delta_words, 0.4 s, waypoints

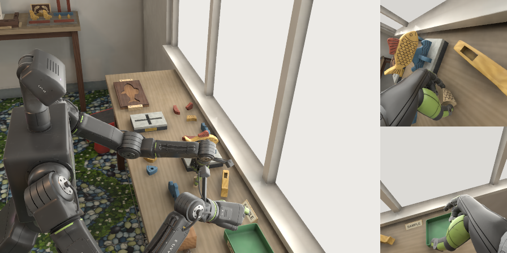R 167 861 884, 17 70 70, 97 0 -23, 49, tips 15 3 124, 15 90 125, 6 44 74, -10 40 66, -21 39 60. L 79 1076 1283, -28 96 -10, -18 -15 -97, 26, tips 15 -19 125, 15 -76 126, 7 -43 74, -10 -40 66, -21 -39 60. Base. Camera 1105, 2 54 84, 100 -4 0

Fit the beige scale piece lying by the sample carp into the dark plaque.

R right 0 close 1t500500500i501500500m500499500r500499500l500500500 L right 0 close 20t500492499i500511499m500500500l500500499 B500500500
